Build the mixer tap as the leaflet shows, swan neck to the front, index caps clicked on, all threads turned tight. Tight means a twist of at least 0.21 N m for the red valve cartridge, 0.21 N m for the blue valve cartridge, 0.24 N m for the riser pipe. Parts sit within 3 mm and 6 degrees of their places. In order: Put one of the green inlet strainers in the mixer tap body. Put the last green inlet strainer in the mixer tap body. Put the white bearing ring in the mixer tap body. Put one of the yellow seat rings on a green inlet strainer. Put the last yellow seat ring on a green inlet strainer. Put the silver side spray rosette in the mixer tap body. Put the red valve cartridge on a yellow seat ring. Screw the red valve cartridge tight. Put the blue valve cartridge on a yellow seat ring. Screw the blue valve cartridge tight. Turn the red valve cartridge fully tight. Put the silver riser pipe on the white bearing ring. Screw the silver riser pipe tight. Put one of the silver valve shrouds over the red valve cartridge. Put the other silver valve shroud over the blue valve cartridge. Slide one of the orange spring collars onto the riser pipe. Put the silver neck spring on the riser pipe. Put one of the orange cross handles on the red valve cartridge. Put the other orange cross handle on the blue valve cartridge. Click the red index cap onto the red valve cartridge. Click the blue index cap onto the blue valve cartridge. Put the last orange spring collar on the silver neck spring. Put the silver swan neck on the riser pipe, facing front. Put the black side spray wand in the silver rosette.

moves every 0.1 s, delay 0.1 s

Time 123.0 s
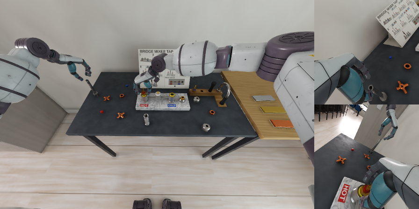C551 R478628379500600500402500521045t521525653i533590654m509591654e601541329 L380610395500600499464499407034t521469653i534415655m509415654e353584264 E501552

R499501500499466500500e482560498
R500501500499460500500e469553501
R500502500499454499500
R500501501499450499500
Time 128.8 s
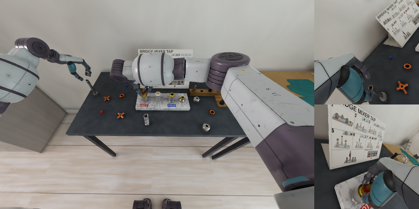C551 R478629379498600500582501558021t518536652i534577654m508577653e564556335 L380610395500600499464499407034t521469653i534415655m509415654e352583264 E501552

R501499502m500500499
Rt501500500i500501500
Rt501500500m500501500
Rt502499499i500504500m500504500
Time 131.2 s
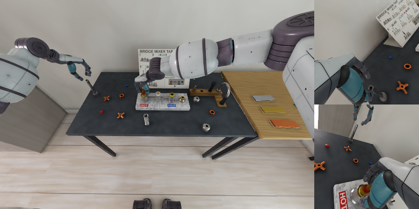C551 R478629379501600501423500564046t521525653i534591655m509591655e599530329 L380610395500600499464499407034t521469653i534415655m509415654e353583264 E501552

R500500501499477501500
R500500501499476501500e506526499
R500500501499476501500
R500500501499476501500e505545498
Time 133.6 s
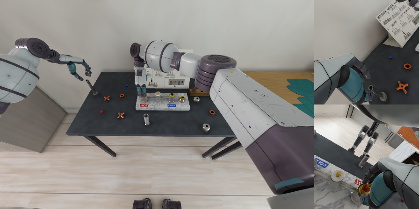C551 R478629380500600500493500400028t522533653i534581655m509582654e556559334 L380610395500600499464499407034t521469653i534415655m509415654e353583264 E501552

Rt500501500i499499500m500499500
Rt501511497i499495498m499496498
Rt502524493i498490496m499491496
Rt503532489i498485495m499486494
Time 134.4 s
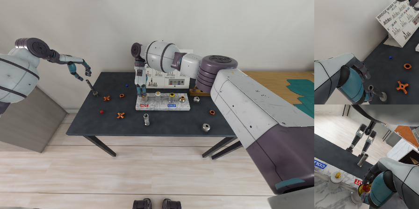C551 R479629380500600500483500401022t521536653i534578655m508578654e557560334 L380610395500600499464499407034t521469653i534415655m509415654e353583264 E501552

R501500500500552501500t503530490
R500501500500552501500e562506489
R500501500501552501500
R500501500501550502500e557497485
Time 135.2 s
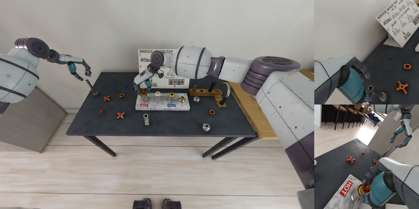C551 R478628380501600500400501499021t522535653i534578655m508577653e598557328 L380610395500600499464499407034t521469653i534415655m509415654e352583264 E501552

R499500501501528501500e512478498
R499500501501527501500e505471501
R499500501501527500500
R499500501501527500500
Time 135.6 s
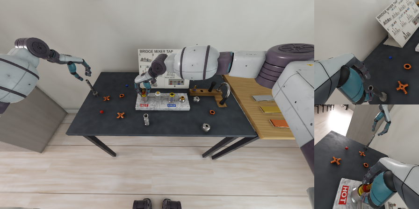C551 R478628379500600500408500540022t522535653i534578655m508577654e604547327 L380610395500600499464499407034t521469653i534415655m509415654e352583264 E501552

R499500501501527500500e499496501
R499500501501528500500
R499500502501533499500
R499500502501537499500e485512505
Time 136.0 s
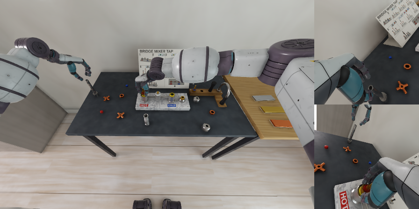C551 R479628379499600499432500573021t521535653i534578655m508577654e604544327 L380610395500600499464499407034t521469653i534415655m509415654e352583264 E501552

R499500502501541499500
R499500502501547499500e468513510
R499499503501551499500
R499499503501552498500e451513513
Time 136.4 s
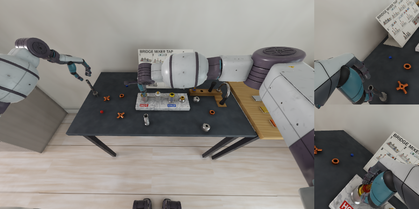C551 R478629379498600499488501599022t521535653i534577655m508577654e596551330 L380610395500600499464499407034t521469653i534415655m509415654e352583264 E501552

R499499502501553497500
R499499503501553497500e444515510
R500499502500552497500e445510508
R500499502500552497500e445489508
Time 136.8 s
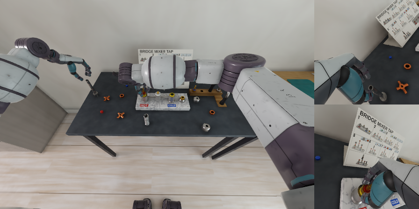C551 R478629379498600500560501580022t520535653i533577654m508577654e577557333 L380610395500600499464499407034t521469653i534415655m509415654e353583264 E501552

R500499502500541497500t502516496i499493498m500494498e455478507
R500498502500521498500t500499500i500499500m500499500
Ri500501500m500499500
R501499501t502499500m500500499
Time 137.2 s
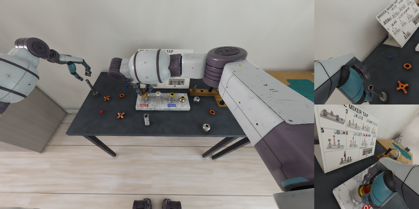C551 R478629379499600500590501544024t518533653i534577655m508578654e562553335 L380610395500600499464499407034t521469653i534415655m509415654e353583264 E501552

Rt502500500i500501500
Ri500502500m500501500
Rt501497500i500506500m500505500
Rt502494500i500509500m500510501
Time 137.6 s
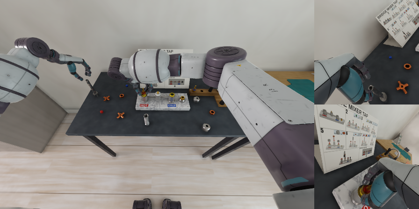C551 R478628380500600500590500544027t519532653i534579655m508579654e561553335 L380610395500600499464499407034t521469653i534415655m509415654e353583264 E501552

Ri500508500m501510500
Rt501498500m501505500
Rt501501500
Rm500499500
hold
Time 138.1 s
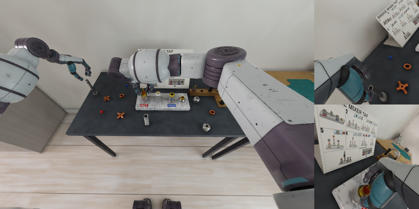C551 R478628379500600500590500544041t521527653i534587655m509589654e561553335 L380610395500600499464499407034t521469653i534415655m509415654e352583264 E501552

hold
R500500500500479500500t500498500i500503500m500503500e516487500
R500500501500457500500
R502499500500447500500e545474498
R502500499499446501500
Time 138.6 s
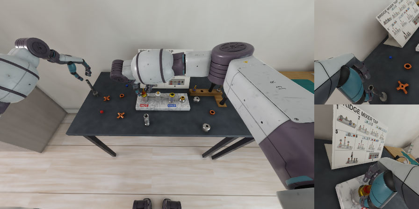C551 R478629380500600500579500562042t521527653i534589655m509589654e567549335 L380610395500600499464499407034t521469653i534415655m509415654e353583264 E501552

R501499500499446501500t500499500e553481491
R501499500500446501500e553483488
R501500500500446502500e549486487
R501501499499447502500
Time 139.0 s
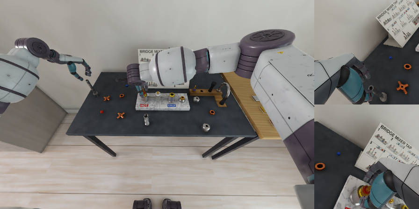C551 R478629380502600500502500600045t521526653i534590655m509591654e586540333 L380610395500600499464499407034t521469653i534415655m509415654e352583264 E501552

R501499500499454502500e533488489
R501499500499460502500e518478493
R501500500499464502500e508474496
R500499501499470502500
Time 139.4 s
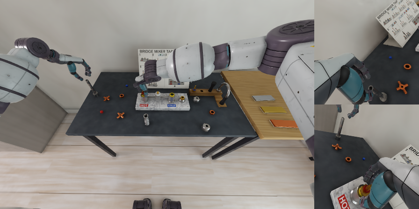C551 R478629379502600500438501579045t521525653i534590655m509591654e598533329 L380610395500600499464499407034t521469653i534415655m509415654e352583264 E501552

R500499501499475502500
R501499501499477501500
R501500501499477501500
R500500501499477501500e507530499
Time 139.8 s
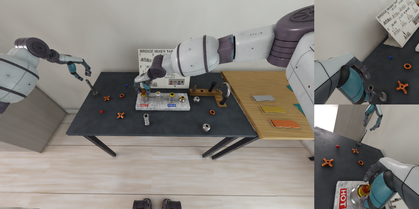C551 R478628379501600501415500552045t521525653i534590655m509591654e599527329 L380610395500600499464499407034t521469653i534415655m509415654e353583264 E501552

R500501501499475500500e509550498
R500501500499473500500e505554497
R500501500499472501500e497553498
R499499500499469501500t500503500i500497500m500498500e488554498
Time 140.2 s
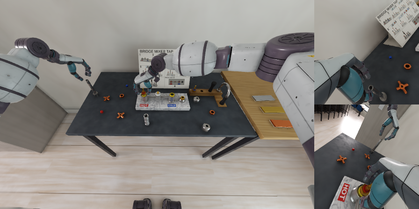C551 R478629379501600501401501514045t521525653i534591655m509591654e601544328 L380610395500600499464499407034t521469653i534415655m509415654e352583264 E501552

R500501499499462500500i500499500m500499500e473558501
R500501500499461499500t501509498i500496499m500497499
R499501500499475499500t500501500i500499500m500498500e473518505
R499499501499491499500t500504499i500498500
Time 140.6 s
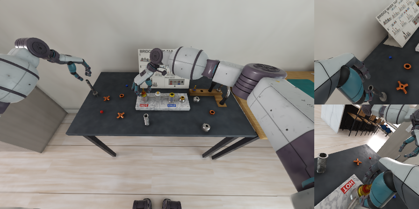C551 R478629379499600501407499463040t522529653i534588654m509590654e592564328 L380610395500600499464499407034t521469653i534415655m509415654e352583264 E501552

Rt500507499i499496500m500497500
Rt501515497i499492499m500494499
Rt502523494i499488497m500489497
R499500500500500500500t503525492i499489497m499489496
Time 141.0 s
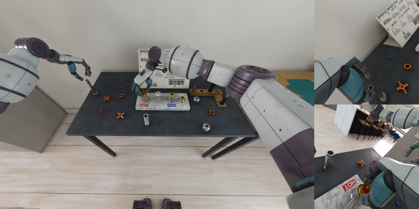C551 R478628380500600500410500456030t521534652i533584654m509586654e589566329 L380610395500600499464499407034t521469653i534415655m509415654e352583264 E501552

Rt503527492i499487497m499489497
R498499499500504500500
R497500499500520500500t503526491i498486496
R498500499501535500500t503527491i498487496e532492491
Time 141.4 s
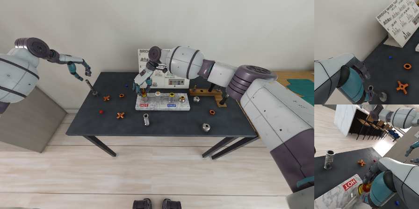C551 R479628380500600500410500456023t522537652i533581654m508580652e590566329 L380610395500600499464499407034t521469653i534415655m509415654e352583264 E501552

R498500499501539500500
R498500500501537501500
R497500500501535501500
R497500500501534501500e516499493
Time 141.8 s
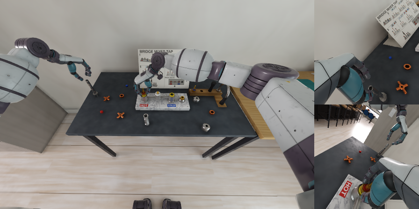C551 R479628380501600500400501508022t521537652i533580654m508579653e602562326 L380610395500600499464499407034t521469653i534415655m509415654e352583264 E501552

R497500500501533501500e510521491
R497501501501536501500e503543487
R497501502501539501500e494553486
R498500503501531500500
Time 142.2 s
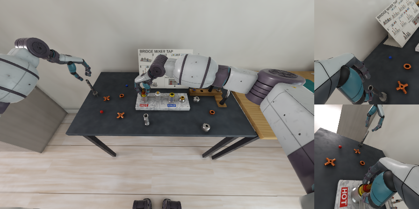C551 R479628379501600499416501555022t519537652i533579653m508580653e606569322 L380610395500600499464499407034t521469653i534415655m509415654e352583264 E501552

R499500503502515500500t508528490i498491497e494517497
hold
R500499503501501500500
hold
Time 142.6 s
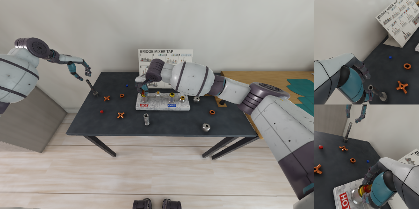C551 R478628379500600500434500575021t517537652i533577653m508580653e605578320 L380610395500600499464499407034t521469653i534415655m509415654e353583264 E501552

R500500504500501500500
R500500504500507500500
R500500504500516500500t510528490m500490496
R500500504500523500500
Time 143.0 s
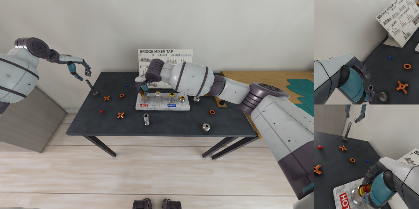C551 R478629379500600500436500577021t518537652i533577653m508580653e604579320 L380610395500600499464499407034t521469653i534415655m509415654e352583264 E501552

R500499504501525499500
R500499504501519499500
R501499504
R502499504500504500500t512528490
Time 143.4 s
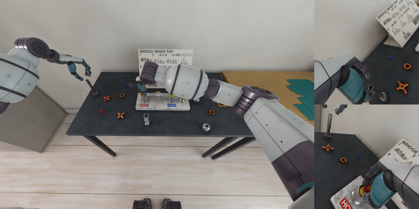C551 R478629379500600500461500592021t517538652i533576653m509582653e600583320 L380610395500600499464499407034t521469653i534415655m509415654e353583264 E501552

hold
hold
R502499504501508499500t513528490m499488496e496498502
R502499504501517499500e488501504
